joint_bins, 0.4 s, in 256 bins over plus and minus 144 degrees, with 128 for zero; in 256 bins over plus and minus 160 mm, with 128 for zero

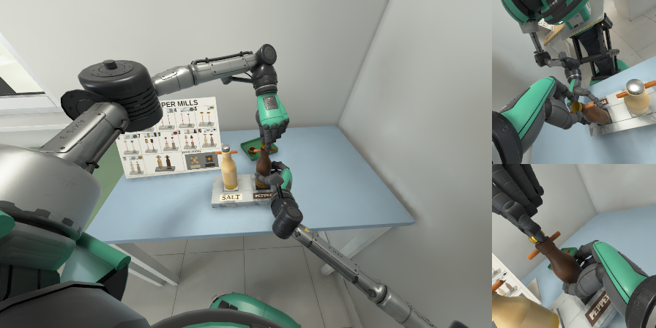R joints 35 18 -69 103 -33 -55 146, 500 122 114, 50 79 -35, 85 -52 5, 46, tips 15 14 124, 21 76 125, 4 75 125, -13 72 121, -28 90 109. L joints 101 28 -97 61 132 -103 -109, 500 128 225, 0 -1 -100, 83 56 -1, 10, tips 15 -30 124, 15 -64 125, 7 -45 63, -10 -42 56, -22 -42 51. Torso joints 290. Base. Head 21 40. Camera 113 31 529, 66 28 -70, 36 -93 -3

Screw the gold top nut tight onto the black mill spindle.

128 128 128 128 128 128 128 84 128 128 128 128 128 128 128 128 128 128 128 128 128 128 128 128 126 128 126 126 125 124 0 128 128 128 128 128 128 128 128 128 128 128 128 128 128 128 128 128 128 128 128 128
